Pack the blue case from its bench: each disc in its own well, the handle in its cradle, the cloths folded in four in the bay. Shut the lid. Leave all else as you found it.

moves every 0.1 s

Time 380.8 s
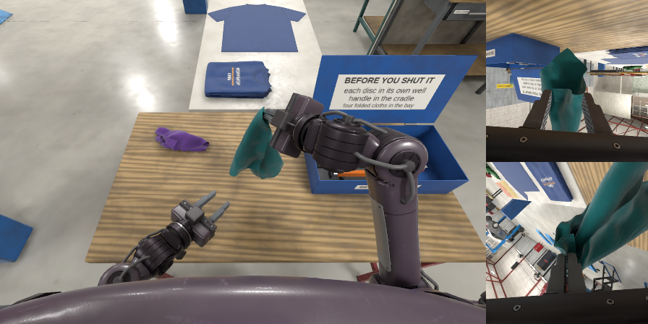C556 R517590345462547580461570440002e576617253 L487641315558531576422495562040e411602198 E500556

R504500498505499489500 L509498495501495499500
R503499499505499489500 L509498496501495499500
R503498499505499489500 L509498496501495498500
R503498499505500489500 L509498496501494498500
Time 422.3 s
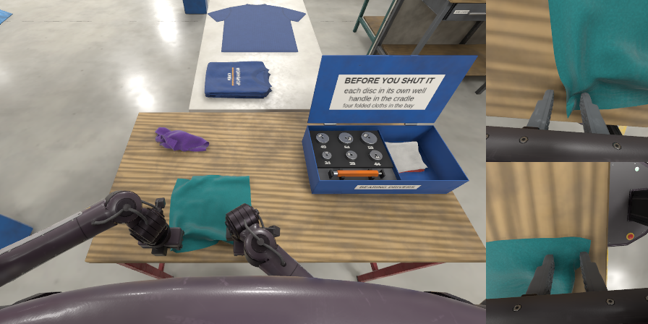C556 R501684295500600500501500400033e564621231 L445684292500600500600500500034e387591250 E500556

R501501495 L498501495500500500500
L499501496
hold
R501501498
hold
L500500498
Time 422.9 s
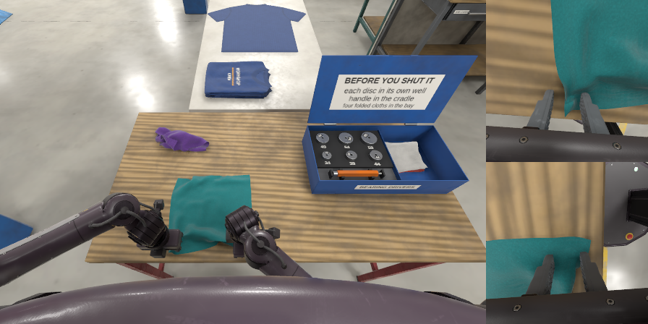C556 R501684294500600500501500400033e565621230 L445684291501600500600499500034e386591249 E500556

R501495499 L499495498
R502488499500499500500 L499488499
R502482499500498500500 L500482501
R503481499500498500500 L501480501
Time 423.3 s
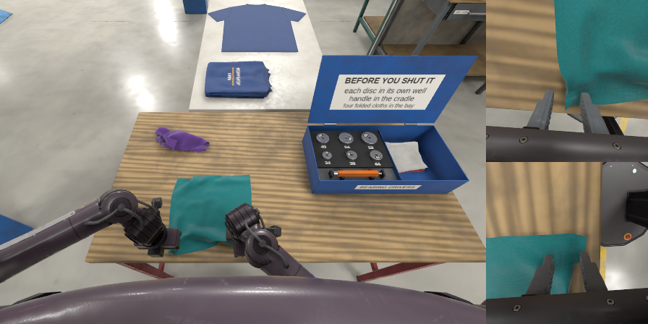C556 R502679294500600500502500400034e566621231 L444680291500600500600500500034e386589249 E500556

R503483499500496501500 L500482505
R503486499501494501500 L499485511
R504489500501491502500e503499498 L498487519500499499500e500493517
R504492501502488503500 L498488528e499488525
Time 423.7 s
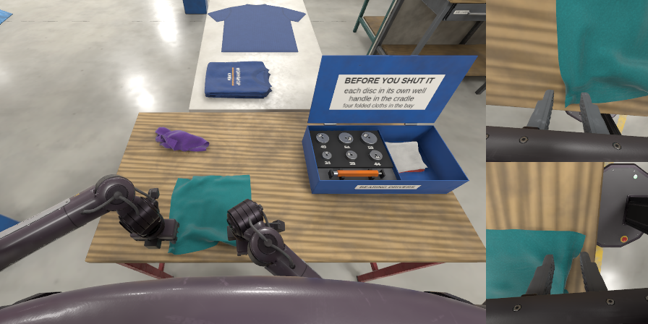C556 R503673294498600501512501401034e568621230 L443673296501600500600499501034e385587254 E500556

R504493500502486503500 L497488533500499498500e501488526
R504492500502485504500 L498488534e503489525
R504492499502485504500 L498488533500500498500e504488525
R505492499503486504500 L497488533e504487524
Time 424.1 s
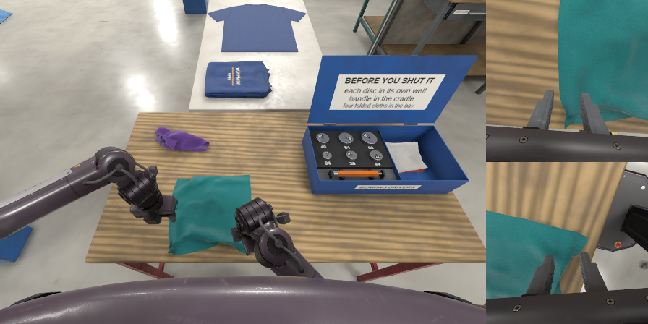C556 R504670294492600503533505406034e567620224 L442668311504600500600496502034e386581264 E500556

R505492500503486504500 L497488534500499499500e506488524
R504492500502485503500 L498488534500499498500e507486524
R504492500502485503500 L498488534500499498500e507485523
R505492499502486504500 L497488534e508485523
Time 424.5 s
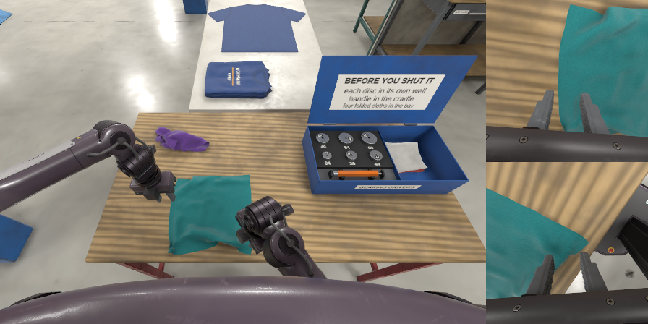C556 R506667295486599504553511416034e564619217 L440663327507600500600493503034e388575275 E500556

R504492499502486504500 L497489531500499499500e509484523
R504493499502487503500 L498489528500499498500e509487519
R504495499502490502500 L499491523
R503497499501494501500 L499494515
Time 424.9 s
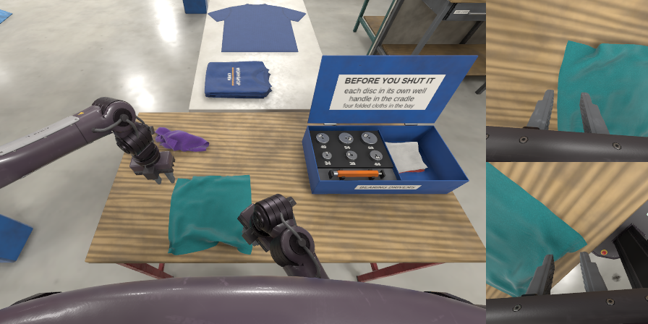C556 R507664295480598504568516428034e558618211 L439659340509600499600491504034e392570283 E500556

R501497499501497501500 L500497507501500500500
hold
hold
hold
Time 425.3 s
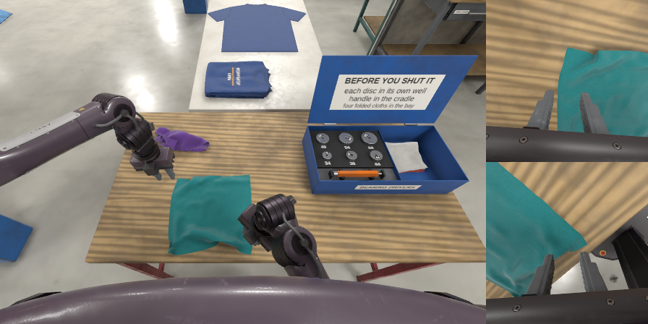C556 R507663295480598504569517430034e558617211 L439658342509600500600491504034e393570283 E500556

R501500501500501500500 L501499498500503500500
R501501503500503499500 L502500497500507501500
R500501505500505498500 L502501496501510501500e501495504
R500501506500506498500 L503502494501513501500e500492504
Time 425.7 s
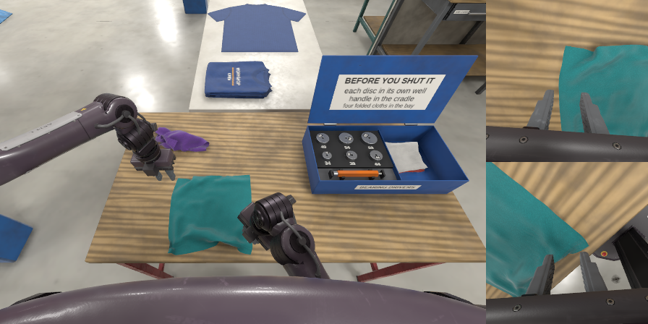C556 R507663296481598505567516427034e559618213 L439659341508600500600492495034e393569284 E500556

R499501507500506498500 L502502494501515502500
R499501507500507498500 L502503493501516502500
R499501508500507498500 L503503494501516502500
R499501508500507498500 L503502494500516502500
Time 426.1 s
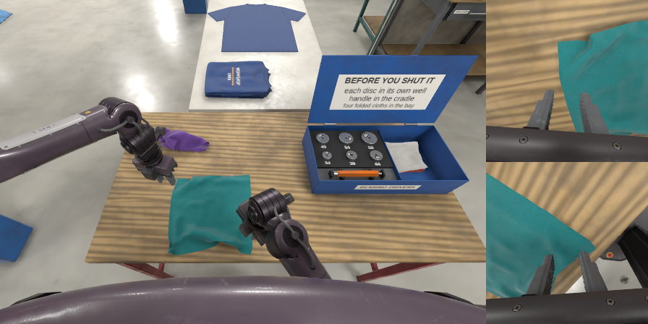C556 R506664300485599506559514421034e561620219 L440660339505600499596495471034e393567285 E500556

R499501508500507498500 L503502494500516501500
R500502508500507498500 L503503493501516501500
R500502507500507498500 L502503493501516502500
R499501507500507498500 L502503493501516502500
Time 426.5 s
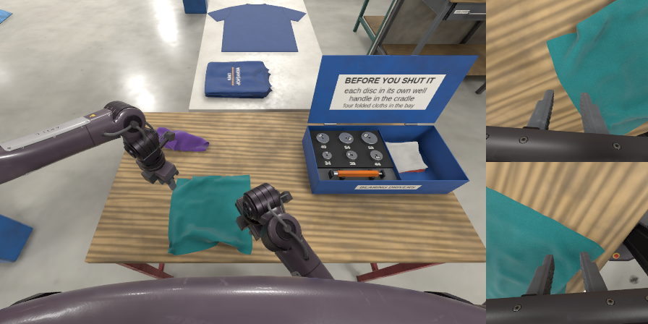C556 R506665304489599507550512414034e563621225 L440662336503600499585497448034e393567285 E500556

R499502507500506498500 L503503493501516502500
R499502508500506498500 L503504493501516502500
R499503509500508498500 L503505491500516501500
R499503510499508499500 L503505490500516500500
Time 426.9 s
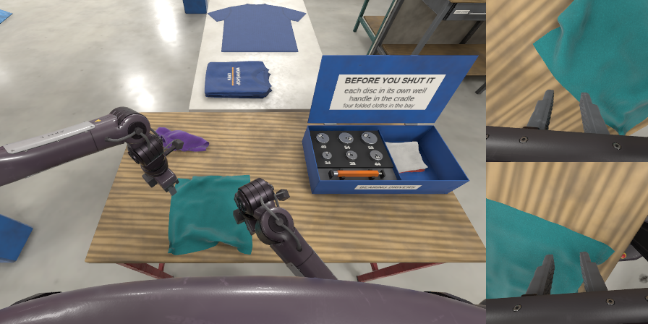C556 R505666308494599508541510409034e563621232 L441664333500600500570500428034e393567285 E500556

R499505510498508499500 L504506489500516500500
R498505511498508499500 L504507488500516500500
R498505511498508499500 L504508488500516500500
R499506511498509499500 L504507488500516500500
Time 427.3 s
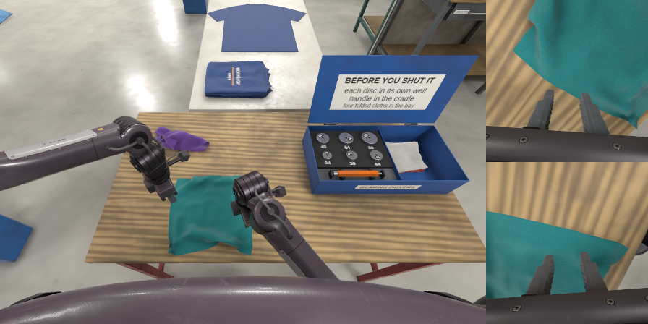C556 R504669313496600505530506405034e559622237 L443667329500600500550500413034e393568284 E500556

R499506512499509499500 L504507487500516500500
R499506512499508499500 L504508488501516500500
R499506511498508499500 L504508488501516500500
R499506511498508499500 L504508487500516500500
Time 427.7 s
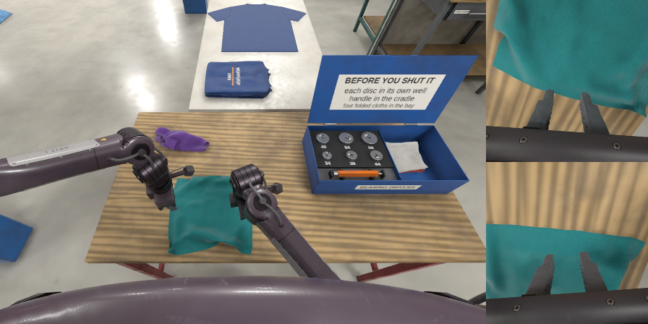C556 R503672319499600503517503401034e555621243 L444671324500600500526500404034e392569283 E500556

R499505509498508499500 L503507489500515500500
R500505507499507499500 L502507491500513500500
R501507505499504500500 L502507493500508500500
R500508504500502500500 L503508495500504500500
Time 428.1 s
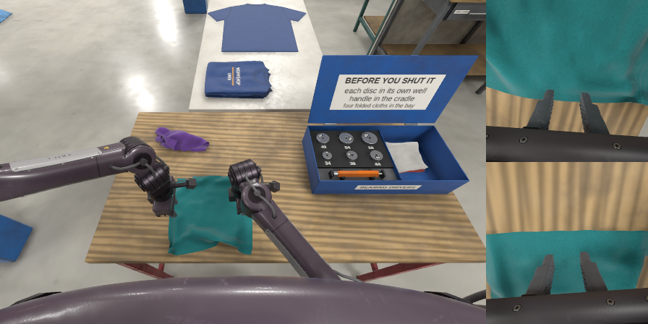C556 R503675322500600500507500400034e552621246 L445675320500600500508500400034e392570282 E500556

R500509501 L502510497500502500500
R501511499 L501511498
R501512499 L501512499
R501513499 L501512499
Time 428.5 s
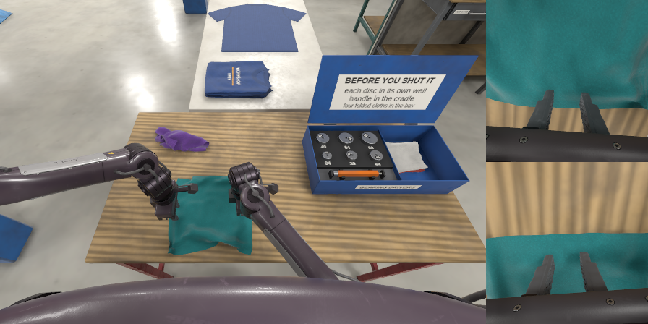C556 R502680323500600500506500400034e551621247 L445680319500600500506500400034e393572283 E500556

R501512499 L501511499
R501510499 L501510499
R501506499 L500506499
hold
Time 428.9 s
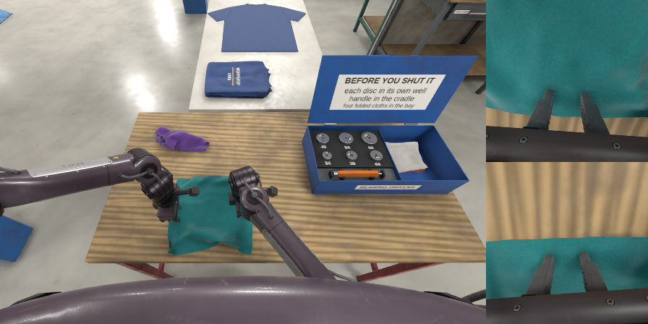C556 R502684323500600500506500400034e550621247 L445684320500600500506500400034e394574283 E500556

hold
R501502499500500500494 L500502499500500500493
hold
hold
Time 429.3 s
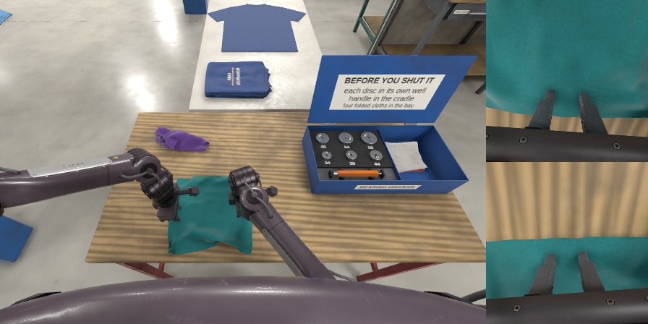C556 R502684323500600500506500400028e550621247 L445684320500600500506500400027e394574283 E500556

R501501499500500500490
hold
R501502500500500500510
hold
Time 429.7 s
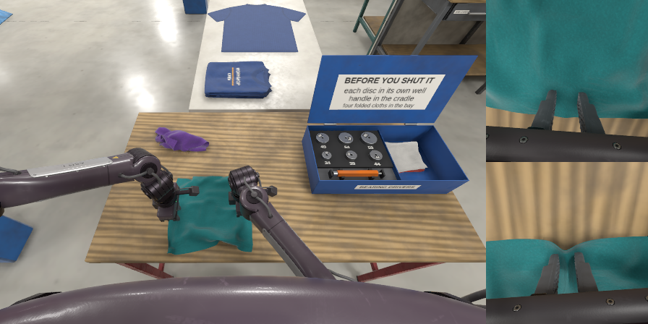C556 R502684323500600500506500400020e550620247 L445684320500600500506500400027e394574283 E500556

hold
hold
hold
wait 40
R502501498500500500493 L501502499500500500496
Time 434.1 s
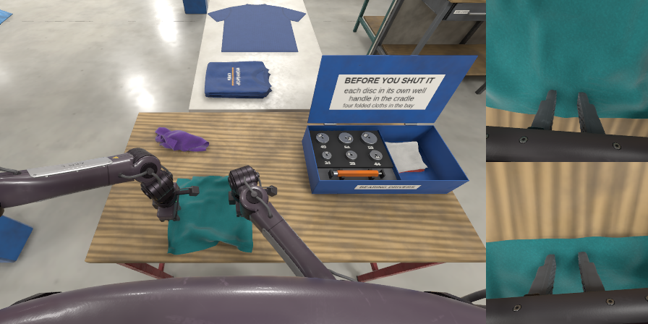C556 R502684324500600500506500400030e550620247 L445684320500600500506500400027e394574283 E500556

hold
R501501498500500500492
hold
R501501499500500500503
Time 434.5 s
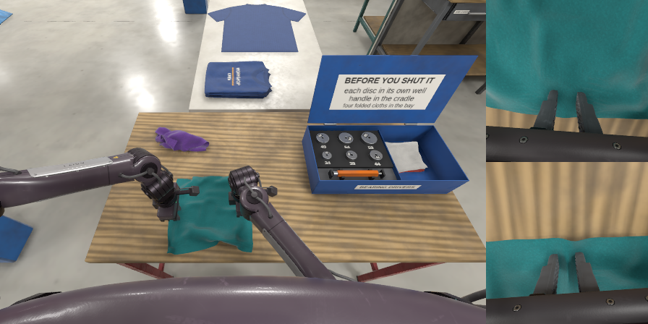C556 R502684323500600500506500400022e550621247 L445684320500600500506500400024e394574283 E500556

hold
R501501499500500500497 L500502498500500500494
Le502498503
hold
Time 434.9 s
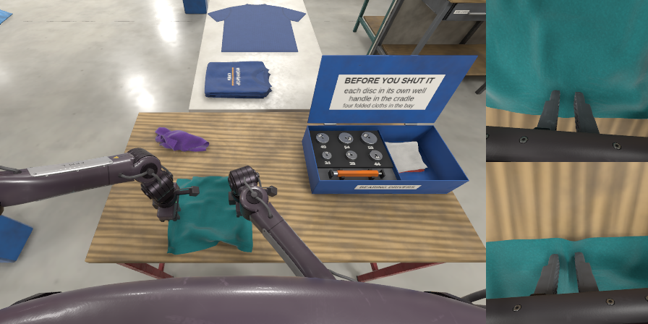C556 R502684323500600500506500400019e550621247 L445684320500600500506500400018e394573284 E500556

hold
hold
hold
R502501499500500500494 L500502499500500500494
hold
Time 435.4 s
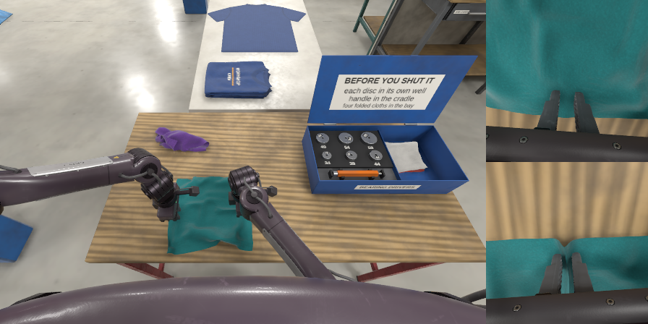C556 R502684323500600500506500400013e550620247 L445684320500600500506500400018e394573284 E500556

hold
hold
hold
hold
R501502499500500500497 L501502498500500500496
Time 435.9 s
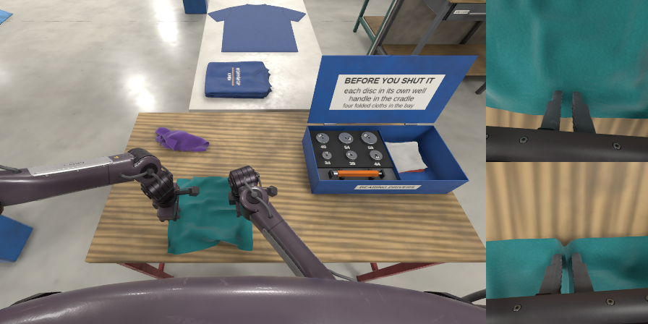C556 R502684323500600500506500400013e550620247 L445684320500600500506500400008e394573284 E500556

R501502499500500500497
R502501499500500500505
R502501499500500500490
hold
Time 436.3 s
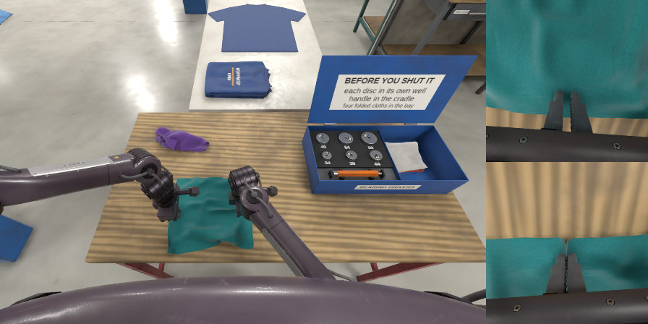C556 R502684323500600500506500400002e550620247 L445684320500600500506500400008e394573284 E500556

R501502499500500500508
hold
hold
hold
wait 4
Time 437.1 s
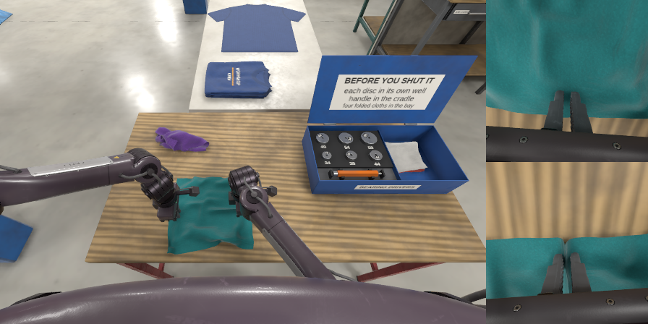C556 R502684324500600500506500400010e550620247 L445684320500600500506500400008e394573284 E500556

hold
R502501498500500500495 L501502499500500500495
R502501498500500500495
R501501499500500500495
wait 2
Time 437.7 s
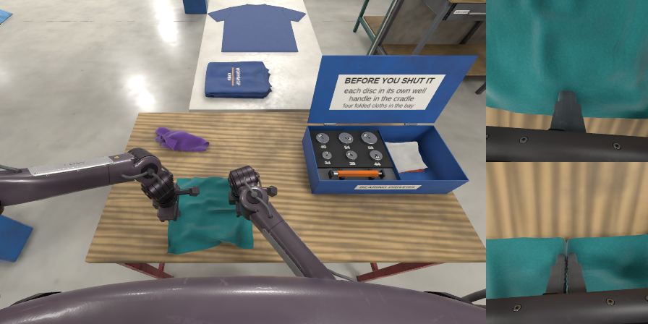C556 R502684323500600500506500400002e550620247 L445684320500600500506500400000e394573284 E500556

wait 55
L501499498
L501497499500500500540
L501495500500500500540
R502501498 L501493499500500500540
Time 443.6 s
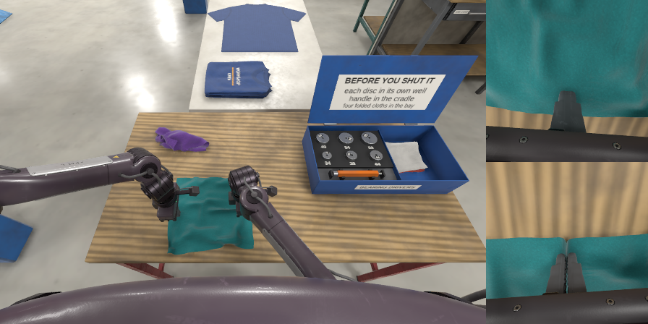C556 R502684323500600500506500400002e550620247 L445683320500600500506500400001e394573284 E500556

L501495499500500500540
L501498499500500500531
hold
hold
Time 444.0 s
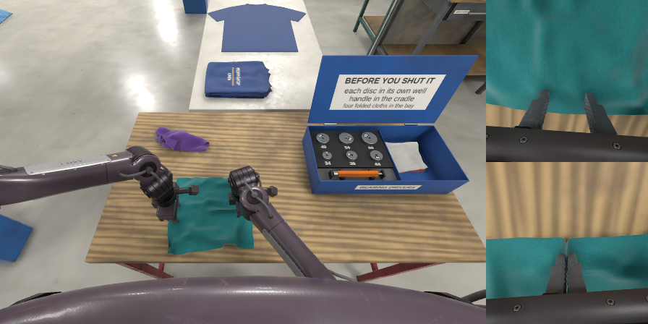C556 R502684323500600500506500400002e550620247 L445682319500600500506500400046e394572283 E500556

L501501499
L500503499
L500504500
L501505500
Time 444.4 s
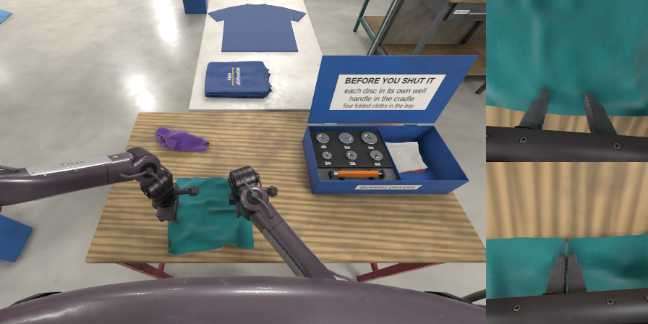C556 R502684323500600500506500400002e550620247 L445683320500600500506500400046e394573284 E500556

L502504500
L501503499
hold
hold
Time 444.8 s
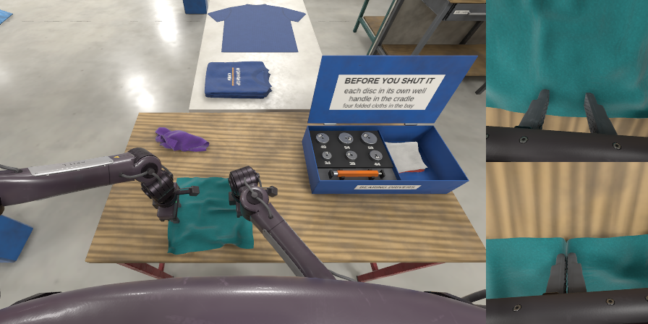C556 R502684323500600500506500400002e550621247 L445684320500600500506500400046e395573284 E500556

hold
L501503499500500500493
hold
hold
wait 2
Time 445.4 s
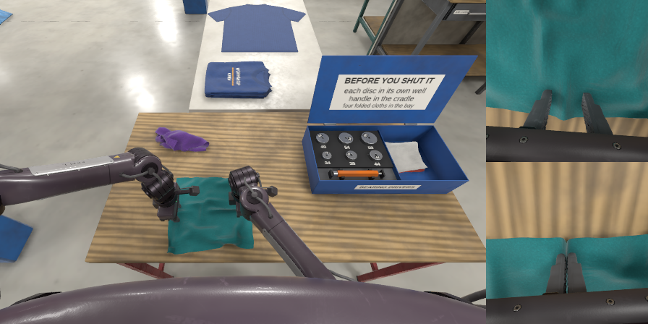C556 R502684323500600500506500400002e550621247 L445684320500600500506500400039e395573284 E500556

hold
L501503498500500500497
hold
hold
hold
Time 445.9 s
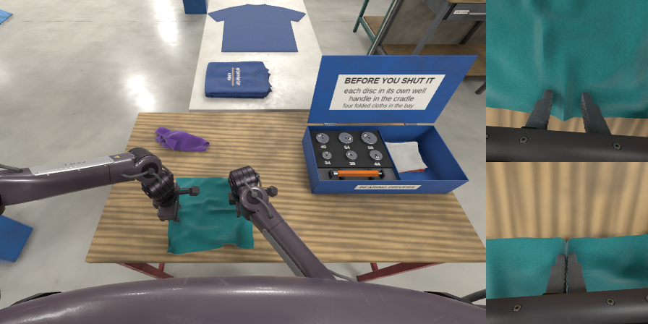C556 R502684323500600500506500400002e550621247 L445684320500600500506500400036e395573284 E500556

L501503498500500500494
hold
hold
hold
L501503499500499500495
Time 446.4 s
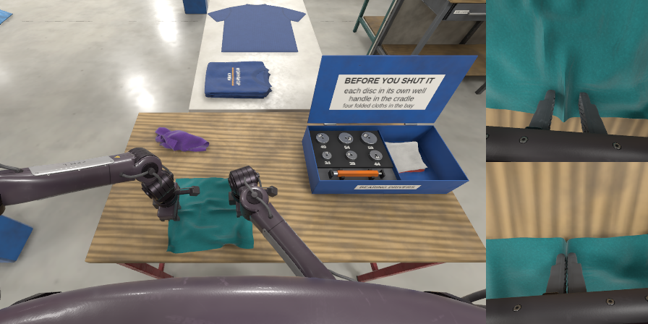C556 R502684323500600500506500400002e550621247 L445684320500600500506500400031e395573284 E500556

hold
hold
hold
L500503498500500500496
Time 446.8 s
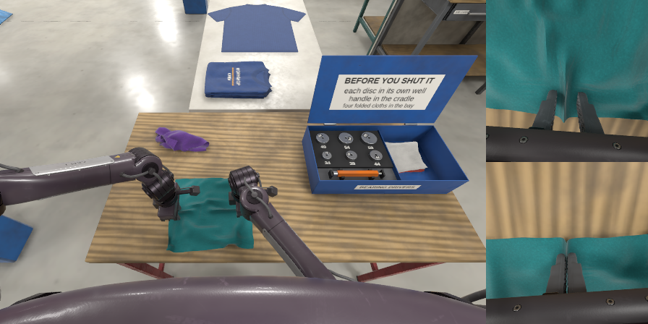C556 R502684323500600500506500400002e550621247 L445684320500600500506500400022e395573284 E500556

hold
hold
hold
L500503498500500500494
hold
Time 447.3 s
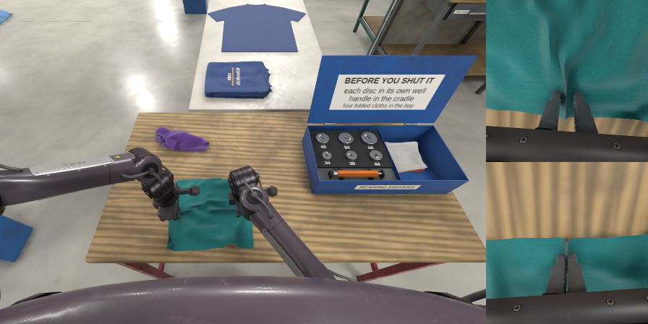C556 R502684323500600500506500400002e550621247 L445684320500600500506500400016e395573284 E500556

hold
hold
L500503498500500500496
hold
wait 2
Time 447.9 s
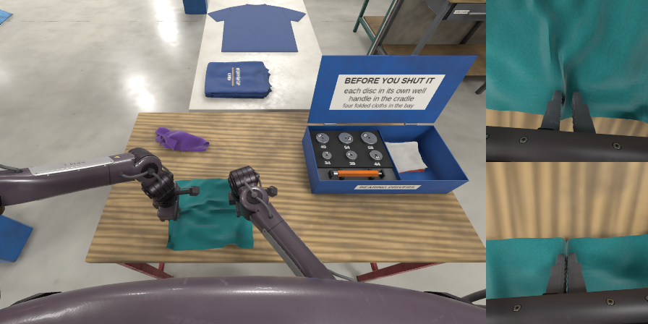C556 R502684323500600500506500400002e550621247 L445684320500600500506500400013e395573284 E500556

L500503499500500500496
hold
hold
hold
L500503499500500500495
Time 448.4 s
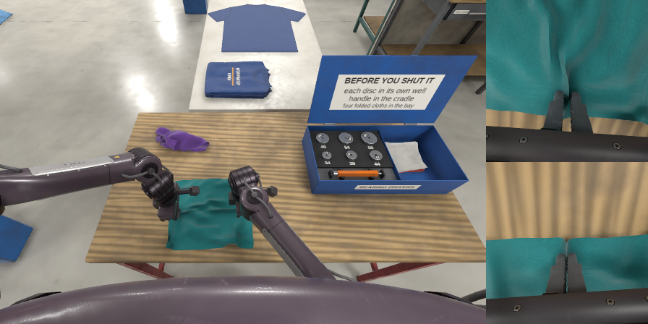C556 R502684323500600500506500400002e550621247 L445684320500600500506500400003e395573284 E500556

hold
hold
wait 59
Re503500502
hold
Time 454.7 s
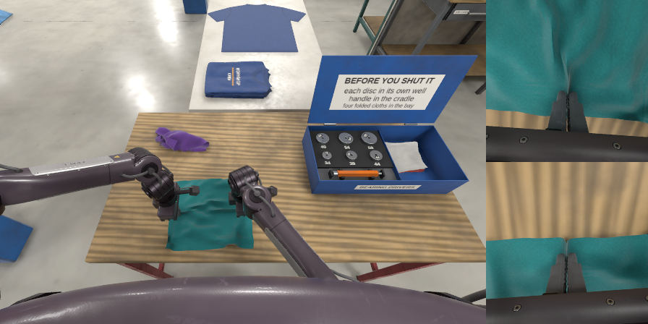C556 R502684323501600500506500400002e551621247 L445684320500600500506500400002e395573284 E500556

Re503500504
hold
Re502499507
hold
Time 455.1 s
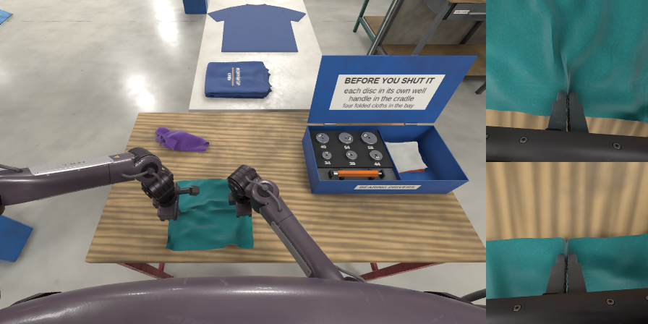C556 R502684323500600500506500400002e552620249 L445684320500600500506500400002e395573284 E500556

Re501498510
Re501498514
Re501497514
Re501497514
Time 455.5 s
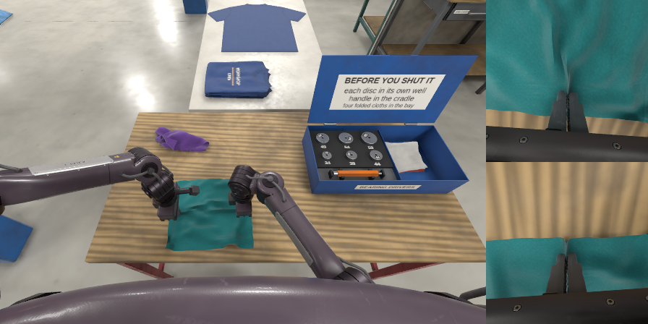C556 R502684323500600500506500400002e553620253 L445684320500600500506500400002e395573284 E500556

Re502496516
Re503495517
Re504494519
Re505493521
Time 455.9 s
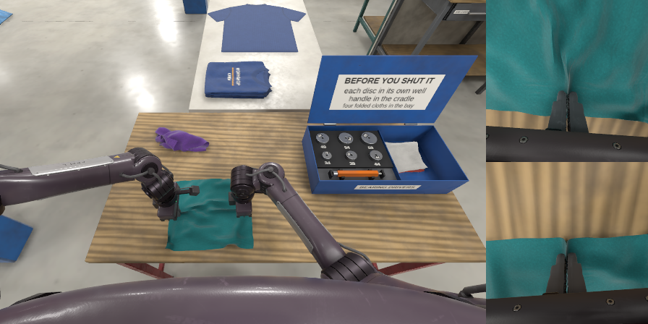C556 R502684323500600501506501400002e554618260 L445684320500600500506500400002e395573284 E500556

R501501500e507493522 L501502497
R501497500502500500500e507495513 L501498497
R502490500505499500500e508499502 L501492496500499500500
R501481501508498500500 L501481496500498500500
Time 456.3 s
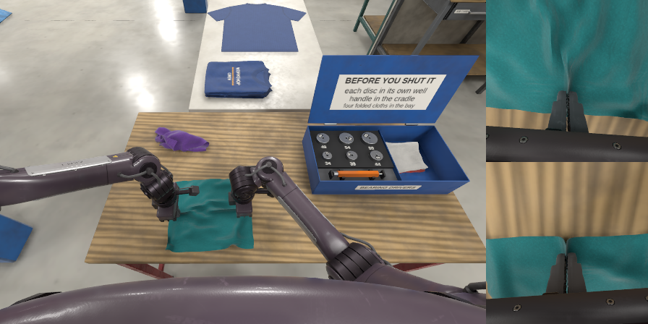C556 R502681323501600506507506400002e558616263 L445682319500600500507500400002e394572283 E500556

R501475501511497500500 L501473495500497500500
R501472501512496500500 L502471495500497500500
R502471503513496500500 L502471495500496500500
R502472506512495500500 L503472495500495500500
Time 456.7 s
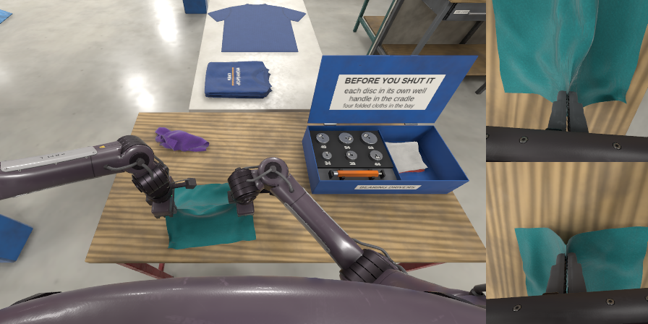C556 R502669325500597524513524404002e564617261 L446669318500600500513500401002e390568281 E500556

R502473508512493501500 L504473493500493500500
R501474509511491503500 L506474492500491500500
R502474510511490503500 L507474491500489501500
R502475511511489503500 L509474490500489500500
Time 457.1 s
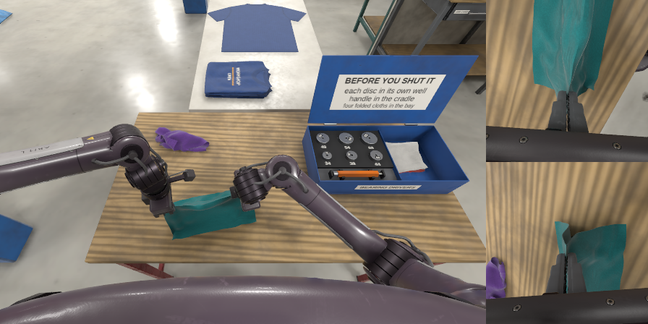C556 R503657330492591540525541412002e576614265 L448657314500600501527500404002e388564280 E500556

R503475511510488503500 L509475490499489500500e500489504
R503478511509488503500 L510479490499488500500e503486508
R502483511507488503500 L512483489500488500500e504486509
R502489511504486503500 L515489487500487500500e507489511
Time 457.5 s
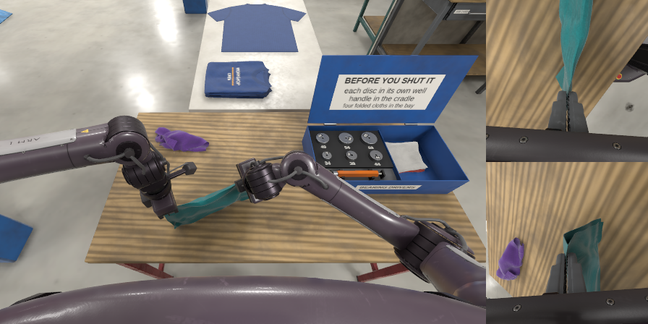C556 R503649335480585548538552424002e589605271 L452649310500600500544500410002e388558282 E500556

R501494510501484502500 L517495486500485500500e510492513
R501497511500484501500 L519498486500485500500e513494515
R501499511499485501500 L519499486500485500500e513495515
R500499510499485502500 L519499486500484500500e516494516
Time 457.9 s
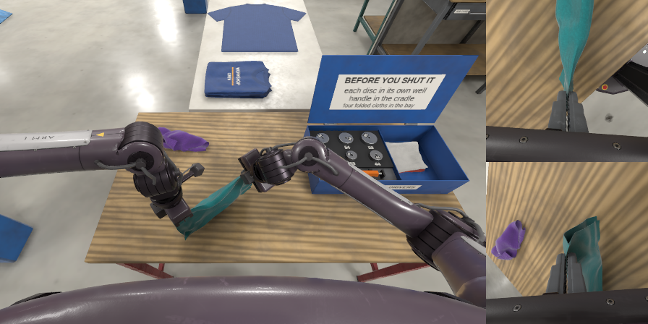C556 R503648340467585541554553435002e593600275 L460648304500600500564500423002e392555287 E500556

R499499509499484501500 L519499486499484500500e515493516
R499499508500484501500 L520499487500485500500e518493517
R497499507500484501500 L520500488500485500500e519493517
R496499506500484500500 L520499488500484500500e521495516
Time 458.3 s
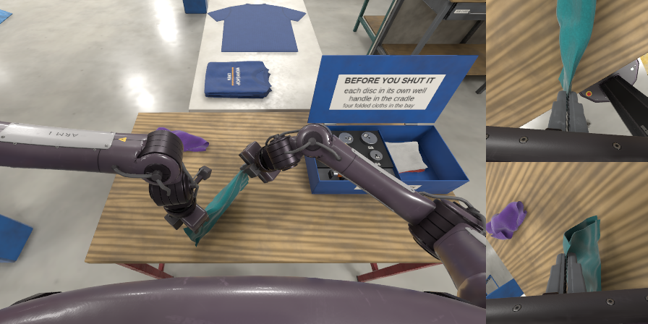C556 R502648344457585531568553450002e594597278 L469648299500600500580500440002e400552295 E500556

R494499506500484500500 L520499488500484500500e521500514
R493499505500484500500e493489516 L520500489500484500500e522498514
R492499503500485500500e492488517 L521500490500484500500e524495515
R492499503500485500500 L520499491500484500500e522499512
